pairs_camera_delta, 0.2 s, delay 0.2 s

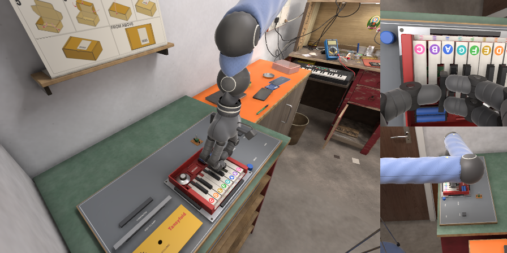R 92 110 594, -4 84 55, -70 37 -61, 3, tips 0 -14 159, 15 11 160, -15 11 160. Camera 524, -4 -80 -60

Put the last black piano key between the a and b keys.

position x=+3 y=+5 z=+1 rotation rx=-0.4 ry=-1.5 rz=-1.2 grip=-3 thumb thumb_x=+0 thumb_y=+3 thumb_z=-1 index index_x=+0 index_y=-1 index_z=+0 middle middle_x=+0 middle_y=-2 middle_z=-1
